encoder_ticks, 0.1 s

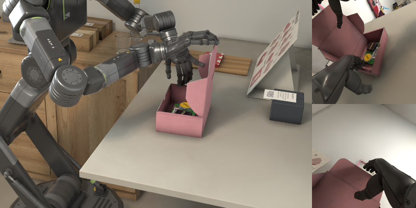R joints 52 34 -71 108 -44 -54 94, 579 -52 1104, 89 21 -41, 39 9 91, 79, tips 15 -1 124, 21 94 126, 4 94 126, -12 95 122, -28 96 107. L joints 38 33 -47 113 43 -72 14, 442 78 929, 3 -2 -100, -74 67 -4, 62, tips 15 -8 124, 21 -86 125, 4 -85 126, -13 -86 122, -27 -89 109. Torso joints 362. Base. Camera 820 -1548 1680, -24 86 -46, 96 28 4
2634,2433,1240,3274,1548,1439,3113,79,15,-1,124,21,94,126,4,94,126,-12,95,122,-28,96,107,2477,2428,1512,3332,2533,1227,2203,62,15,-8,124,21,-86,125,4,-85,126,-13,-86,122,-27,-89,109,362,0,0,2048

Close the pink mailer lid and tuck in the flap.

2636,2431,1241,3268,1549,1443,3114,79,15,0,124,21,94,126,5,94,125,-12,94,122,-28,95,107,2478,2423,1505,3315,2537,1218,2201,65,15,-8,124,21,-86,125,4,-90,128,-12,-86,122,-27,-89,109,362,0,0,2048
